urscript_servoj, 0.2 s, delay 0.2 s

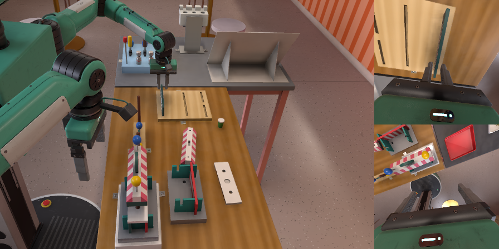R joints 132 62 -99 126 -58 101 -115, 392 -273 358, 0 0 -100, 0 -100 0, 110. L joints 92 82 -101 118 86 -82 -44, 455 444 85, -1 0 -100, -98 -17 1, 21. Torso joints 593. Base. Camera 604 -783 890, -2 77 -63, 99 8 7
servoj([2.3016, 1.0886, -1.7334, 2.2034, -1.0088, 1.7619, -1.9994]) # right
rq_move(0) # right
servoj([1.6013, 1.4281, -1.7692, 2.0533, 1.4973, -1.4244, -0.7647]) # left
rq_move(205) # left
set_torso([0.593])
set_base([0.000, 0.000, 0.0000])

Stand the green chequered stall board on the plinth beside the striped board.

servoj([1.5701, 1.4237, -1.7825, 2.0488, 1.4733, -1.3871, -0.7605]) # left
set_base([0.000, 0.000, -0.0004])
